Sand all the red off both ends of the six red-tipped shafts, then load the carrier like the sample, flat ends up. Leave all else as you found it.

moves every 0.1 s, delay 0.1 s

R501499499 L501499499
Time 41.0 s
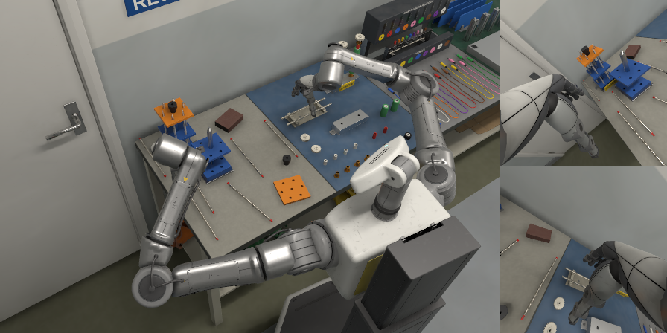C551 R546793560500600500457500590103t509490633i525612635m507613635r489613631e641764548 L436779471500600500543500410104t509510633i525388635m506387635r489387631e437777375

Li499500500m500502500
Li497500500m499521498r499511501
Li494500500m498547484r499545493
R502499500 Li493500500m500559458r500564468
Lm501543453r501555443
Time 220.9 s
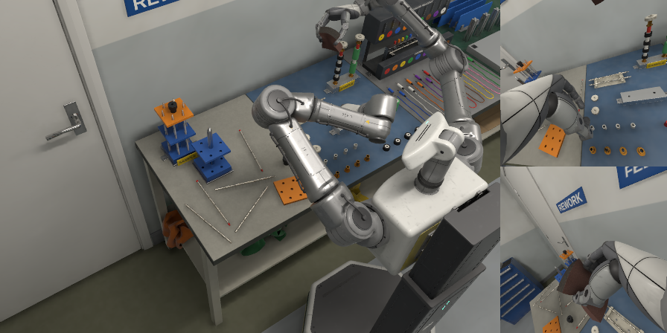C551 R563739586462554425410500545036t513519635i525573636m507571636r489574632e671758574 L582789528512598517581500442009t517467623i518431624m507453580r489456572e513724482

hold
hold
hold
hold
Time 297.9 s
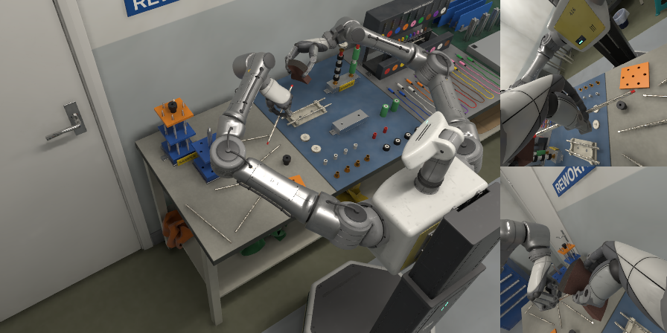C551 R537764570462553424411500545035t513520635i525573636m507571636r489578632e661764576 L523788541513596524410501545000t518457621i520441622m507451568r489453560e482752460

R493514483493500504500 Lt502476487
R488512488491500505500 Lt502476487
R478509497490500505500 Lt502476487
R484505500492500504500 Lt502476487
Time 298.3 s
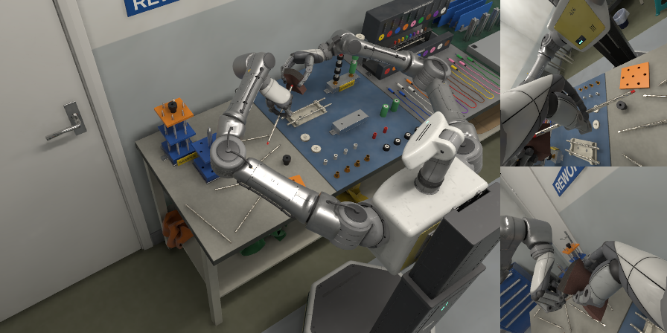C551 R532769565459543420411500545035t513520635i525573636m507571636r489578632e660771576 L523788541513596524410501545000t518457621i520441622m507451568r489453560e482752460

R504502493495500503500 Lt502475487
R523499486 Lt502475487
R530498483 Lt502475487
Lt502476487
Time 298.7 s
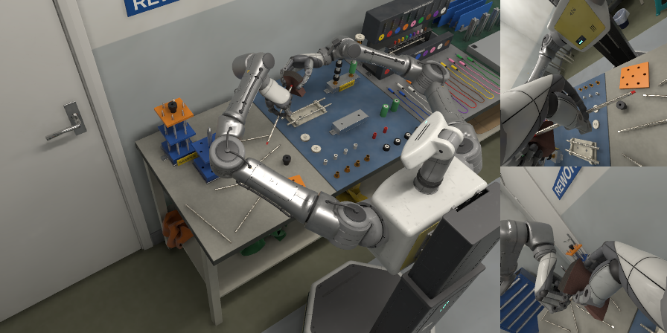C551 R534770562458537417411500545035t513520635i525573636m507571636r489578632e661775576 L523788541513596524410501545000t518457622i520441622m507451568r489453560e482752460

R495500502e492499500 Lt502476487e502502505
R477500511e472501500 L499500500500500500500t502476486
R470500514500500499500e465501499 Lt502476487e502500503
R483499507 Lt502476487
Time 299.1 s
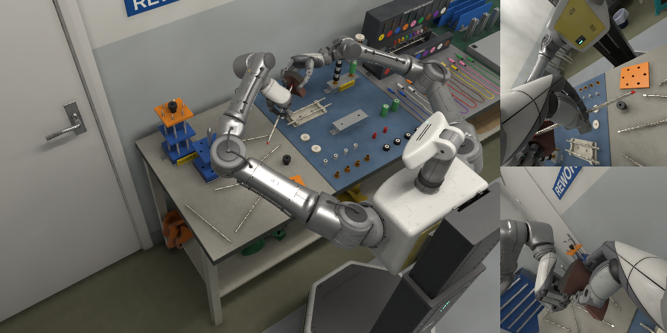C551 R531770563458537417411500545035t513520635i525573636m507571636r489578632e661775576 L523788541513596524411501545000t518457622i519441622m507451568r489453560e482752460

R507499495 Lt502475487
R524497487 Lt502475486
R530498484 Lt502475487
Lt502476487
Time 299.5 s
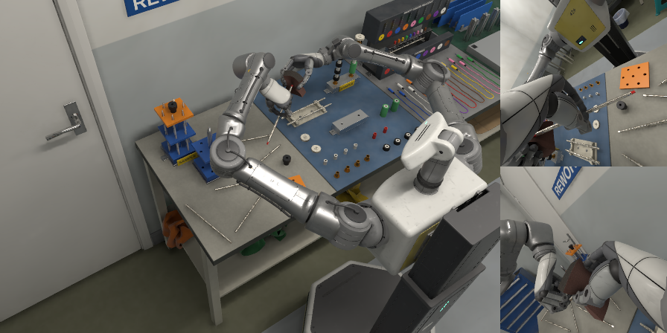C551 R534770562458537417411500546035t513520635i525573636m507571636r489578632e662774576 L523788541513596524411501545000t518457622i520441622m507451568r489453560e482752460

R495500502 Lt502476486
R477500510 Lt502476486i505523483
R471500513 Lt502476487
R483498506502500499500 Lt502476487
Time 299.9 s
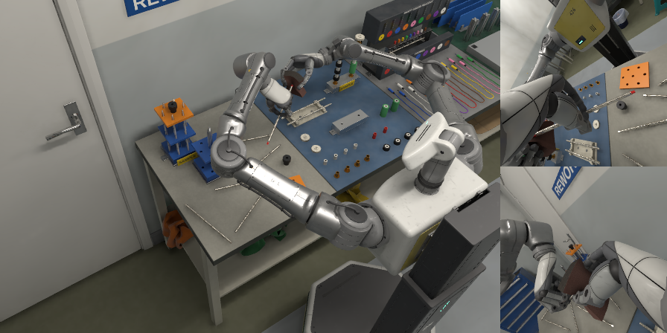C551 R531770563458537417411501545035t513520635i525573636m507571636r489577632e661775576 L523788541513596524411500545000t518457622i519441622m507451568r489453560e482752460

R506498495506500498500 Lt502475487
R523497486510500496500e522481500 Lt502475486
R529496482513500494500 Lt502475487
R516497487514500492500 Lt502476487
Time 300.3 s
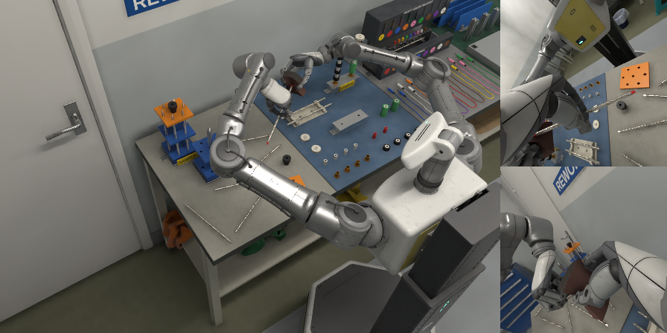C551 R536770561460549422411500545036t513520635i525573636m507571636r489578632e664768576 L523788541513596524411500545000t518457622i520441622m507451568r489453560e482751460

R494499499515500492500 Lt502476487
R476499508512500493500 Lt502476487
R470499512508500496500 Lt502476487
R483499506504500498500 Lt502476487
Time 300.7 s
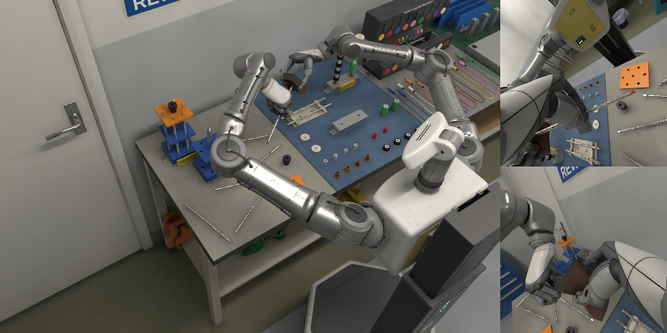C551 R531770563465564431411501545036t513520635i525573636m507571636r489577632e659762575 L523788541513596524411500545000t518457622i520441622m507451568r489453560e482752460

R506499496 Lt502475487
R524498487 Lt502475486
R530498484 Lt502475487
Lt502476486
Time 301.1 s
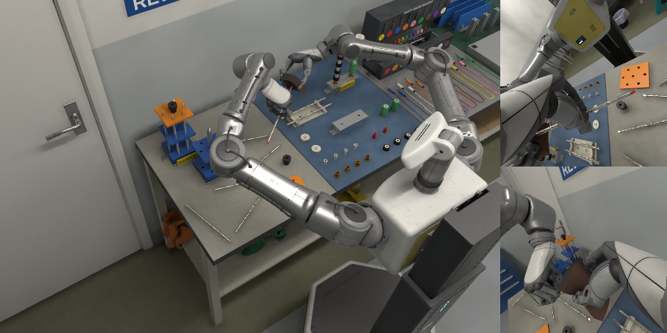C551 R534770561466566433411500546036t513520635i525573636m507571636r489578632e659760575 L523788541513596524411501545000t518457622i520441622m507451568r489453560e482751460

R495500502 Lt502476486
R477500511e474499499 Lt502476487
R470500513e468499498 Lt502476487
R483499507e479502499 Lt502476487
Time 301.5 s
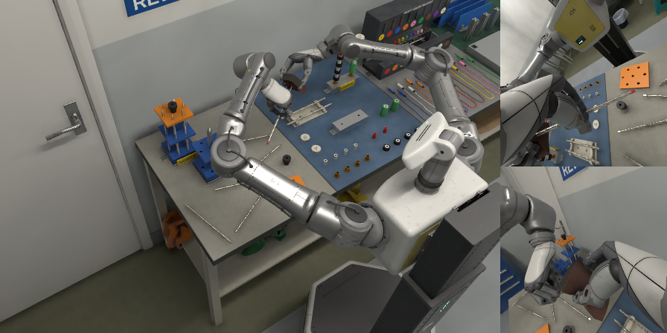C551 R529771563466565432411501545036t513520635i525573636m507571636r489577632e655760575 L523788541513596524411501545000t518457622i519441622m507451568r489453560e482752460

R507498495 Lt502475487
R525499487 Lt502475486
R530498484 Lt502475487
R517499491 Lt502476487
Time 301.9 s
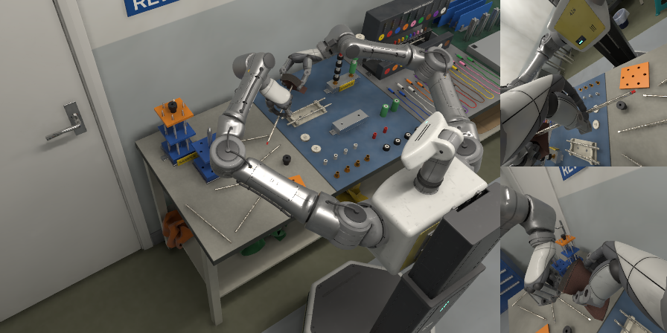C551 R534770561466566433411500546035t513520635i525573636m507571636r489578632e659760575 L523788541513596524411501545000t518457622i520441622m507451568r489453560e482752460

R495500502 Lt502476487
R486497513498500501500 Lt502476487
R495490518494500503500 Lt502476487
R507488519491500504500 L501499499500495499500t502476487
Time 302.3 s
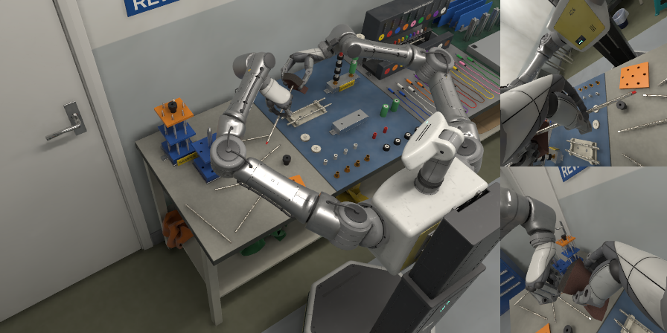C551 R533769563465564431411500546036t513520635i525573636m507571636r489578632e660760575 L523788541513596524411501545000t518457622i520441622m507451568r489453560e482752460

R511493515490500505500 L502498499499487497500t502476487
R507500509493500504500 L501498498497477494500t502476487
R503504504498500502500 L499499498496469492500t502476487
R501505502501500500500 L499499498495462490500t502476487e486500466
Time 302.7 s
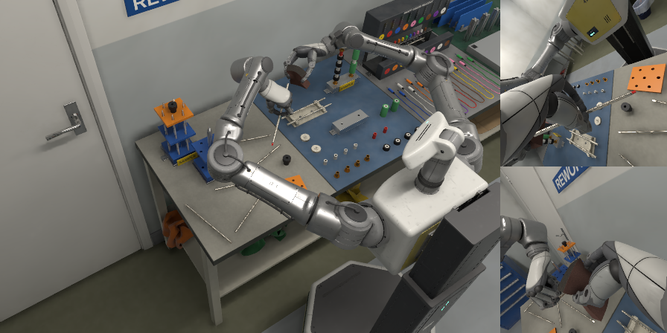C551 R536767569462554425411500545036t513520635i525573636m507571636r489578632e661765576 L523788541512596524403506524000t518457622i520441622m507451568r489453560e480752456

R502504501503500499500 L500499498495458489500t502476487
R503504502503500498500 L501498498495457489500t502476487e490489460
R503505503503500498500 L501499499495456489500t502476487
R503506504 L500499499495456489500t502476487e498477463
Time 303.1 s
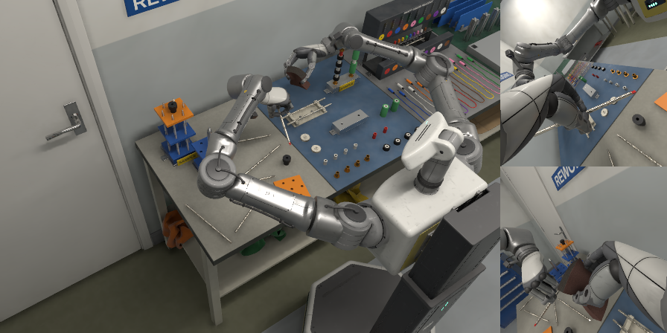C551 R536770570463557426411500545036t513520635i525573636m507571636r489578632e662766576 L523788541512596524408520466000t518457622i520441622m507451568r489453560e475750441

R503506503503500499500 L500499499495456489500t502476487
R502504502 L501498499497465491500t502476487
R502501500 L503497498500482495500t502476487
R501500500 Lt502476487
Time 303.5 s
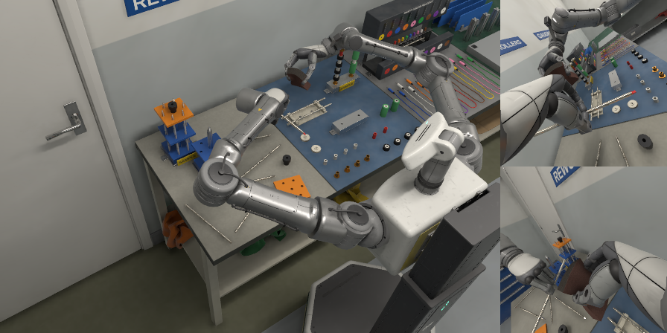C551 R537772571464559428411500545036t513520635i525573636m507571636r489578632e662766576 L523788541512596524442527423000t518457622i520441622m507451568r489453560e476739428

Lt502476487
Lt502476487
R501500499 L501499499499495499500t502476487
R502501499501500499500 L500499499498484496500t502476487e507481497
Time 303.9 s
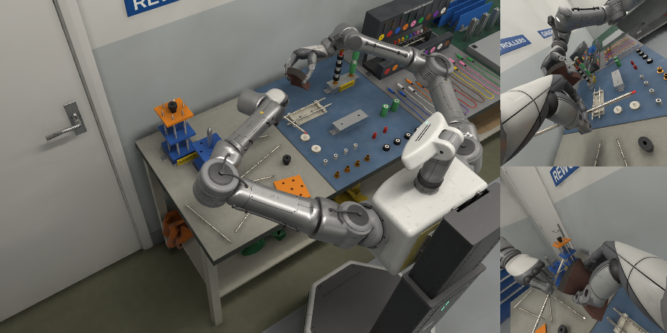C551 R537772572464559428411500545036t513520635i525573636m507571636r489578632e662767576 L523788541512596525444527422000t518457622i520441622m507451568r489453560e476738426

R502503500502500499500 L501499499497475494500t502476487
R502504501502500499500 L502499498496470492500t502476487e500500496
R502505501502501499500e499499500 L503500498495465491500t502476487e492521502
R501506501502501499500e500498500 L500500500496461490500t502476487
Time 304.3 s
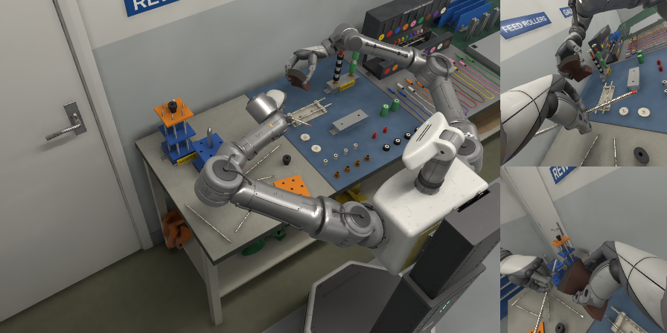C551 R538774572464561429411500545036t513520635i525573636m507571636r489578632e662767576 L523788541512596524477526406000t518457622i520441622m507451568r489453560e478733424

R501506500503500499500 L501498500496458490500t502476487
R502507499503500499500 L502498500496457489500t502476487
R502507499503500499500 L502498500495456489500t502476487
R501507500502500499500 L502499500494457490500t502476487e512487536
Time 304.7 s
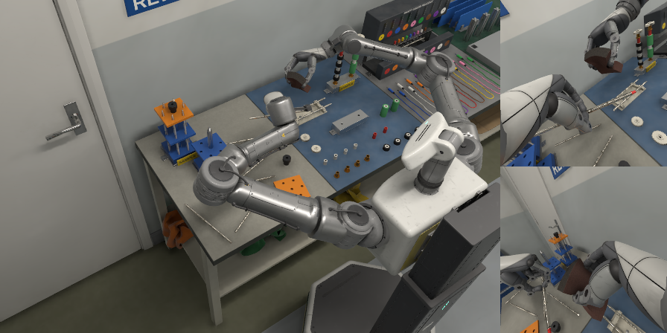C551 R538777572465564432411500546036t513520635i525573636m507571636r489578632e663766576 L523788541513596525537519409000t518457622i520441622m507451568r489453560e476739428

R501507499502500499500 L502499499494459490500t502476487
R501506499502500499500 L501499499494462491500t502476487
R501504499502500499500 L501499499495468493500t502476487
R499504498502499499500 L501499499496477495500t502476487e514488523
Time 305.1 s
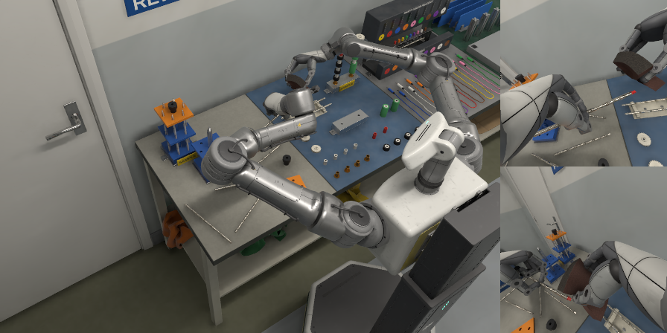C551 R538780573466567434411500546036t513520635i525573636m507571636r489578632e663766576 L523788541513596526581504442000t518457622i520441622m507451568r489453560e481734441

R496508492500496498500 L501499499498488498500t502476487
R489512489499494498500 Lt502476487
R478512494498493498500 L500499498499499500500t502476487
R476508498498494498500 L500499499499500500500t502476487
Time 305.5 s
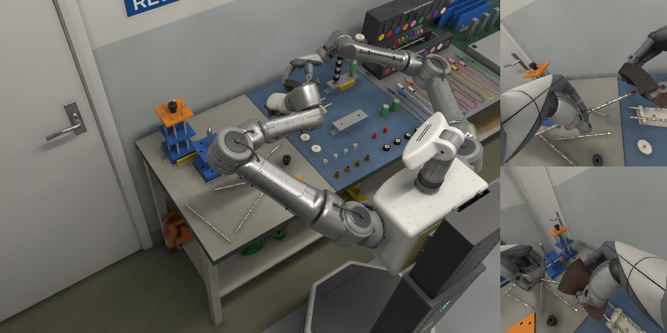C551 R534785570473567431408503539036t513520635i525573636m507571636r489577632e656769576 L523788541512596525590500456000t518457622i520441622m507451568r489453560e484730447

R496503495499496499500 L500499499t502476487
R520499489 Lt502476487
R534497487e533497502 Lt502476487
R528497490 Lt502476487
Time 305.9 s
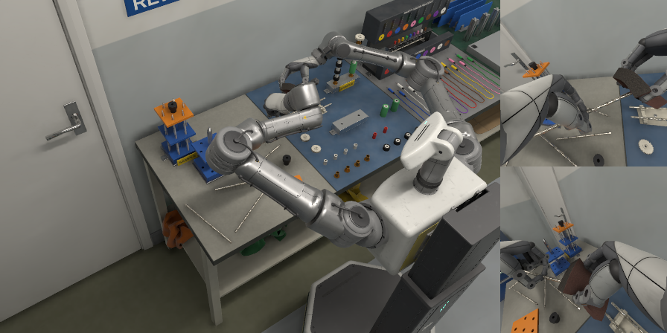C551 R536786568476567430407504536036t513520635i525573636m507571636r489578632e655770576 L523788541512596525589500455000t518457622i520441622m507451568r489453560e484730447

R503499499 Lt502476487
R479501507500500499500 Lt502475487
R467502511 Lt502476487
R475501508 Lt502476487
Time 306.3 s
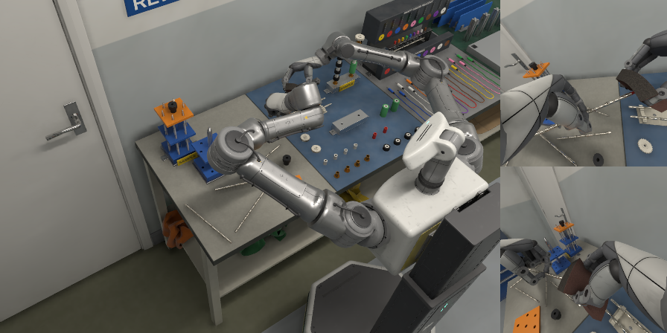C551 R533786569476567430407505536036t513520635i525573636m507571636r489577632e654769575 L523788541512596525589500455000t518457622i520441622m507451568r489453560e484730447

R499498499 Lt502476487
R522497490 Lt502476487
R533497487 Lt502476487
R526498490 Lt502476486
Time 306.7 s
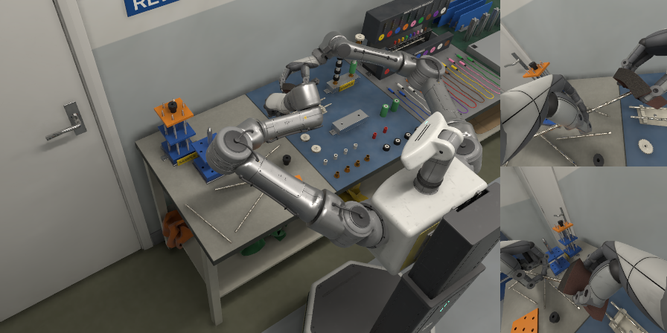C551 R536786568476567430407505536036t513519635i525573636m507571636r489578632e655769576 L523788541512596525589500455000t518457622i520441622m507451568r489453560e484730447

R502499499 Lt502476487
R479501507 Lt502475487
R468501510e462501498 Lt502476487
R475500508e471499497 Lt502476487
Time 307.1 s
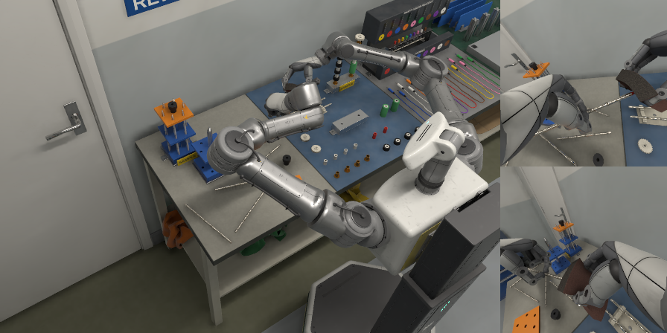C551 R535786569476567430407505536036t513519635i525573636m507571636r489578632e657770576 L523788541512596525589500455000t518457622i520441622m507451568r489453560e484730447

R500498499501503501500e502498500 Lt502476487
R523497490502506503500e533497502 Lt502476487
R535498485503509504500e547494502 Lt502476487
R528499487503510504500e542494499 Lt502476487
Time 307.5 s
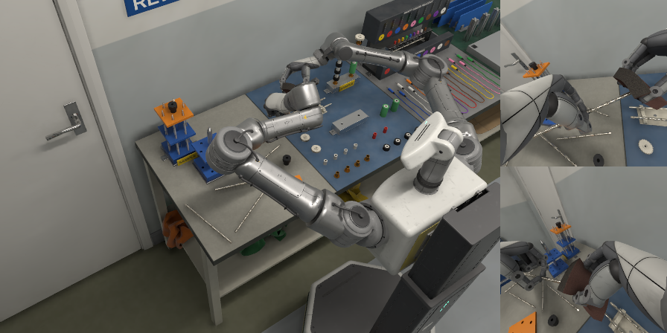C551 R536786568471568432409502541036t513519635i525573636m507571636r489578632e658768576 L523788541512596525589500455000t518457622i520441622m507451568r489453560e484730447

R504499497501510504500e517497499 Lt502476487
R482500508500509503500e490503501 Lt502476487
R471499515500506502500e476503501 Lt502476487
R478499513501504501500e477504501 Lt502476487
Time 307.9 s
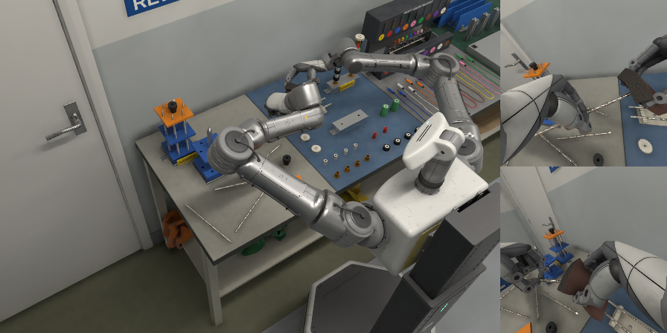C551 R535785569459567438415497553036t513519635i525573636m507571636r489578632e667766576 L523788541512596525589500455000t518457622i520441622m507451568r489453560e484730447

R499499500e498503500 Lt502476487
R519498487e517499500 Lt502476487
R530501480e527500499 Lt502476487
R524500485e523498498 Lt502476487
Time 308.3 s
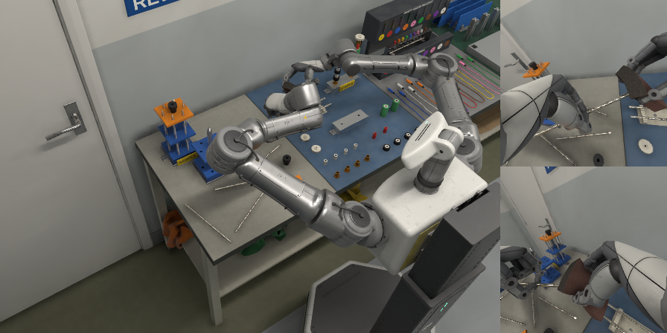C551 R536786568457568440417496555036t513519635i525573636m507571636r489578632e666767576 L523788541512596525589500455000t518457622i520441622m507451568r489453560e484730447

R502501498 Lt502476487
R481498511 Lt502475487
R471498517 Lt502476487
R478498513 Lt502476487
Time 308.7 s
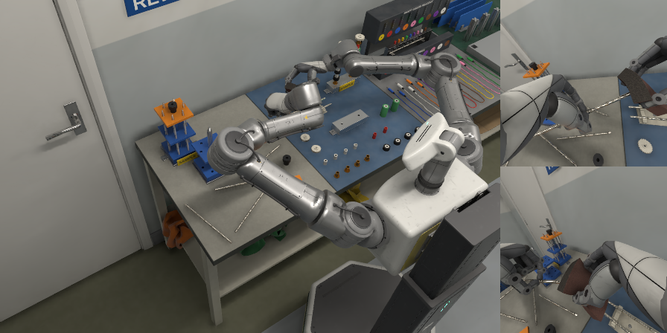C551 R534786570457567440416496555036t513519635i525573636m507571636r489577632e665767576 L523788541512596525589500455000t518457622i519441622m507451568r489453560e484730447

R499498499500500500500 Lt501476487
R519499487 Lt502476487
R530500481 Lt502476487
R524500484 Lt501476487
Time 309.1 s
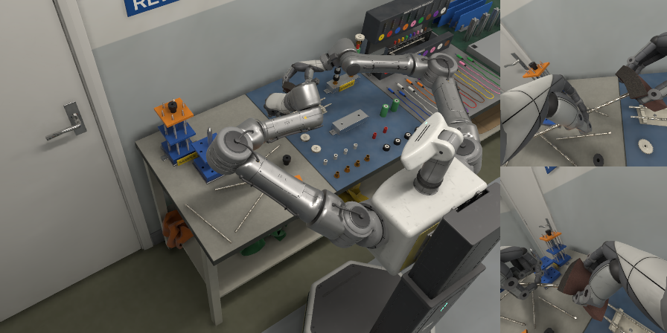C551 R536786568457567440416496555036t513519635i525573636m507571636r489577632e666767576 L523788541512596525589500455000t518457622i520441622m507451568r489453560e484730447

R502500498e500499500 Lt502476487
R485497511500499500500 Lt502475487
R488491517500496498500 Lt502476487
R501486516499494497500 Lt501476487
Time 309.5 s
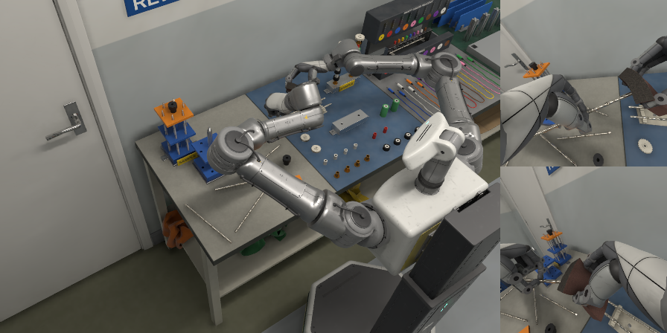C551 R536785569458567439416496554036t513519635i525573636m507571636r489578632e668766576 L523788541512596525589500455000t518457622i520441622m507451568r489453560e484730447

R507483513499493497500 Lt501476487
R505487508499493498500 Lt501476487
R502493504 Lt501476487
Lt501476487
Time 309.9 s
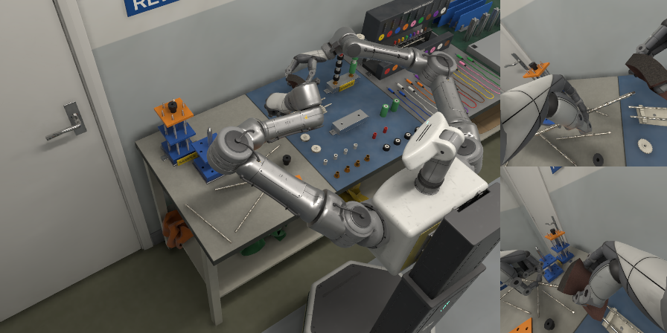C551 R538780574466568434411500546036t513519635i525573636m507571636r489578632e663765576 L523788541512596525589500455000t518457622i520441622m507451568r489453560e484730447

Lt501476487
Lt501476487
R501495498 L500503500500502500500t501476487
R501485499 L495517503500506500500t501476487
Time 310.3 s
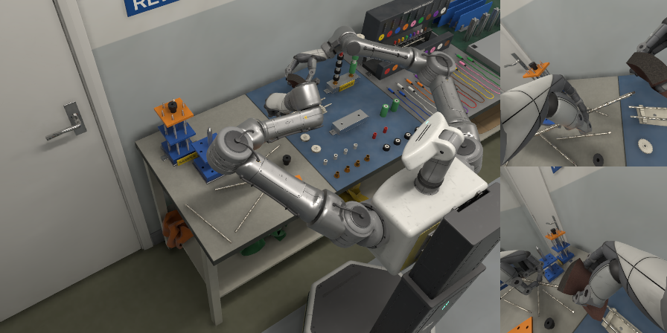C551 R538780574467568434411500546036t513519635i525573636m507571636r489578632e663765576 L523788541512596525589500455000t518457622i520441622m507451568r489453560e484730447

R500474499 L490532505501511499500t501476487
R499469499 L485545507501516499500t501476487
R499472498e493485498 L483551508501519499500t501476487e483538491
R500483498 L483554509501520500500t501476487e485538491
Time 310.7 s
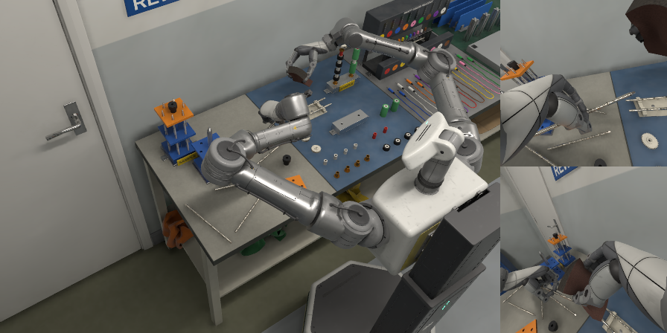C551 R538770574466568434411500546036t513519635i525573636m507571636r489578632e662761575 L519802544517596522580500440000t518457622i520441622m507451568r489453560e480739445

L485554509501519500500t501476487e487538493
R502499500 L485555509501519499500t501476487e489539494
L486553508501517499500t501476487e492537497
L490547504502511500500t501476487e495534500
